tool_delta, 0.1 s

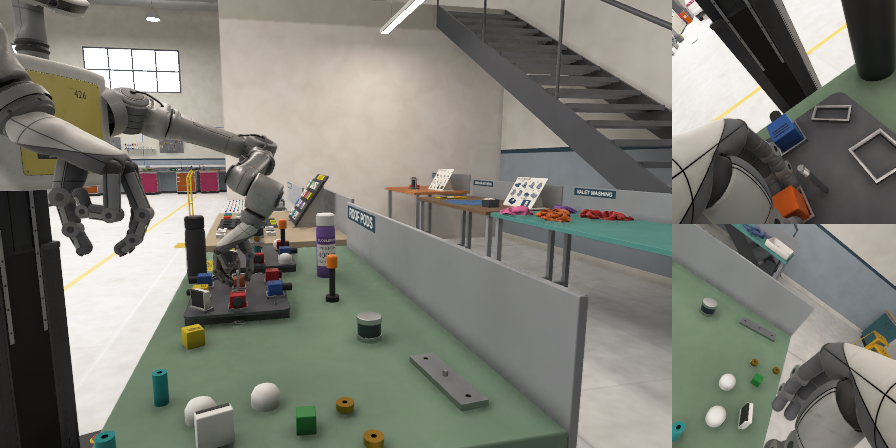R -267 90 483, 1 100 0, 100 -1 8, 28, tips 15 29 134, 25 73 136, 7 72 135, -11 43 71. L -255 296 1063, 14 99 5, 96 -14 22, 25, tips 15 -28 134, 26 -69 136, 7 -69 136, -11 -46 60. Base. Camera 349, 0 15 99, 100 1 0

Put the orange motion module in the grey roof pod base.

R500500500500500500501t500499500i499501500m500501500r500500500 L500500500500500500504t500502500i500498500m500498500r500501500 B500500500
